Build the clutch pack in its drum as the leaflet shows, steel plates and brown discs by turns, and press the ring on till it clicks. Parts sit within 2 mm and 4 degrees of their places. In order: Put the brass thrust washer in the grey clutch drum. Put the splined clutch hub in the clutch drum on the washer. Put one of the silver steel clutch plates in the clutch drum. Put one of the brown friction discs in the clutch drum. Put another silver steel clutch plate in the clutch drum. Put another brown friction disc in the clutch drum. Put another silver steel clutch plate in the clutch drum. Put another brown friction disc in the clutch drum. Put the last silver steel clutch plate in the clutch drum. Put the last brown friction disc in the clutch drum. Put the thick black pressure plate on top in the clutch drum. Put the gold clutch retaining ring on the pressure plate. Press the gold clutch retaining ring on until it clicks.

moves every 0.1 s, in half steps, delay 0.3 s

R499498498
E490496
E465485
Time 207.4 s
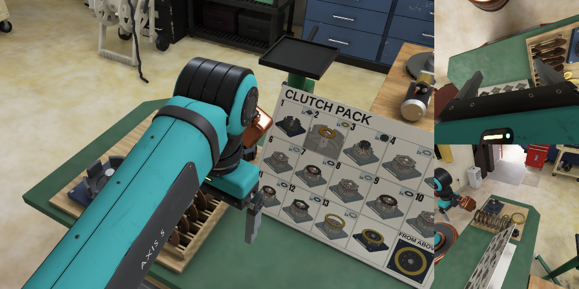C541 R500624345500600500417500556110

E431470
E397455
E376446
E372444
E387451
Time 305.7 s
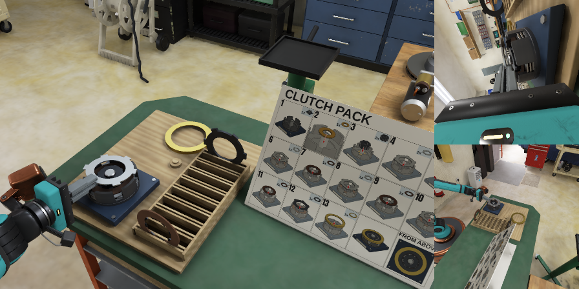C541 R429660403554514583492599488002

R501512497
R501512497
hold
R499504498
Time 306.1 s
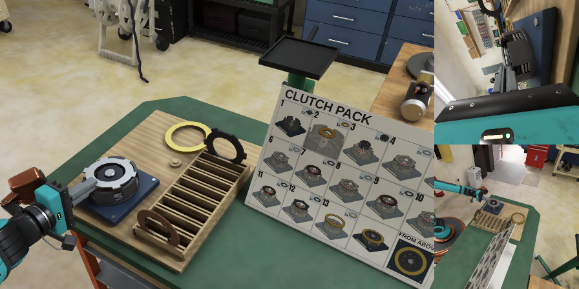C541 R429662402553514584492599488002

hold
hold
hold
hold
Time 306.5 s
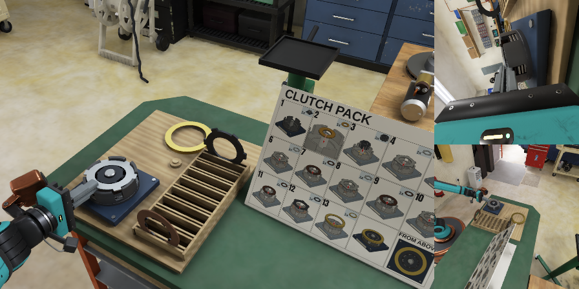C541 R429663402553514584492599488002

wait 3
R498498497
hold
hold
R499498498500500500510
R499498498500500500506
hold
hold
R495496491
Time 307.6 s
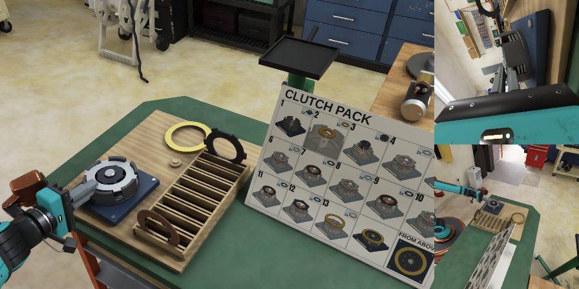C541 R429664402553514584492599488012

R486494478
R477488463498500501500
R472478454495500503500
R475466457485500507508
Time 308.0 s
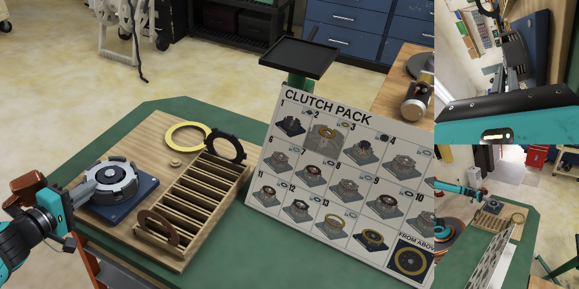C541 R429664402553514583492599488007

R491454468474502512500
R506448479463502517500
R522450482457502520500
R531456480455502522500
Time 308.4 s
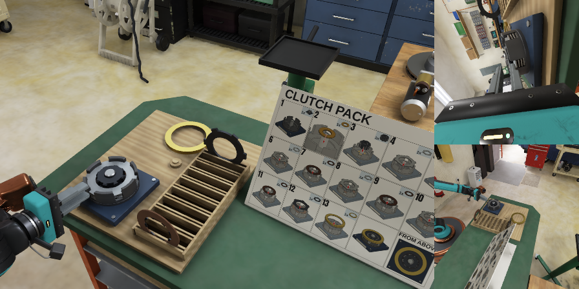C541 R425661396553518583491598485015

R541464478453502520500
R547472474454504522500
R552480472452504522500
R555482470453504523500
